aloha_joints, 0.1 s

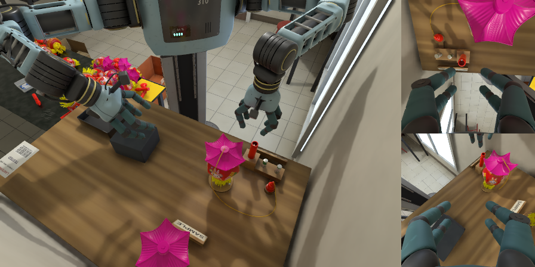R joints 111 77 -106 113 129 -70 30, 423 -208 1028, 0 64 -77, 100 -1 0, 60, tips 19 -38 131, 19 38 131, -19 40 132, -19 -41 132. L joints 103 30 -98 94 -79 88 -68, 479 91 984, -1 0 -100, -66 -75 1, 42, tips 19 29 131, 19 -29 131, -19 -29 131, -19 30 131. Torso joints 672. Base. Camera 849 -162 1465, -61 15 -78, 26 97 -1
[1.796, 0.531, -1.713, 1.649, -1.373, 1.530, -1.192, 0.38, 0.019, 0.029, 0.131, 0.019, -0.029, 0.131, -0.019, -0.029, 0.131, -0.019, 0.030, 0.131, 1.931, 1.350, -1.847, 1.964, 2.259, -1.230, 0.521, 0.54, 0.019, -0.038, 0.131, 0.019, 0.038, 0.131, -0.019, 0.040, 0.132, -0.019, -0.041, 0.132, 0.672, 0.000, 0.000, 0.000]

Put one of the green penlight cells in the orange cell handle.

[1.738, 0.560, -1.722, 1.565, -1.429, 1.507, -1.646, 0.38, 0.019, 0.029, 0.131, 0.019, -0.030, 0.131, -0.019, -0.030, 0.131, -0.019, 0.030, 0.131, 1.760, 1.341, -1.835, 1.969, 2.578, -1.029, 0.229, 0.39, 0.019, -0.031, 0.131, 0.019, 0.030, 0.131, -0.019, 0.032, 0.132, -0.019, -0.030, 0.132, 0.672, 0.000, 0.000, 0.000]
